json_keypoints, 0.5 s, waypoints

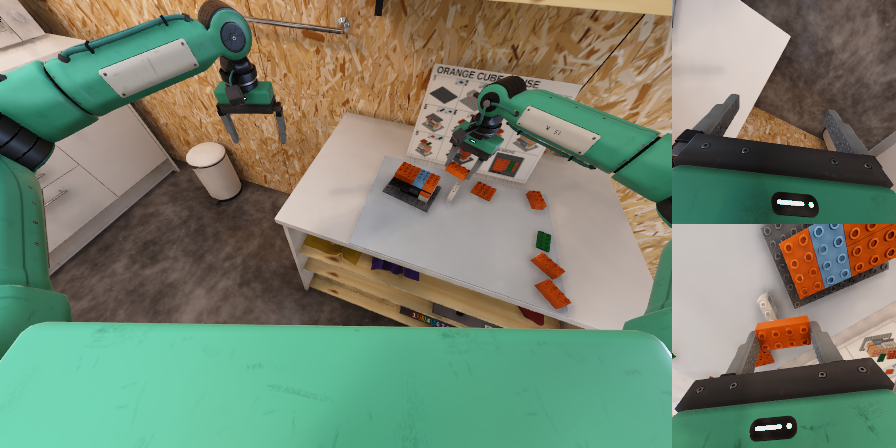R 653 -364 112, 0 -1 -100, 74 67 0, 63. L 620 199 235, 0 0 -100, 0 100 0, 110. Base. Camera 127 0 574, 57 1 -82, 1 -100 0
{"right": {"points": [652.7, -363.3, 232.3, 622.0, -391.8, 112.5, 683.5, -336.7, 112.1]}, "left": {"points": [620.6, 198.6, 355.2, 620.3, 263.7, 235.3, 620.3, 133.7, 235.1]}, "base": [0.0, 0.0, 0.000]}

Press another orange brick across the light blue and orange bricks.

{"right": {"points": [656.8, -285.7, 227.0, 636.5, -316.3, 107.2, 676.8, -256.0, 106.9]}, "left": {"points": [620.7, 199.1, 355.0, 620.4, 264.1, 235.0, 620.5, 134.1, 235.0]}}
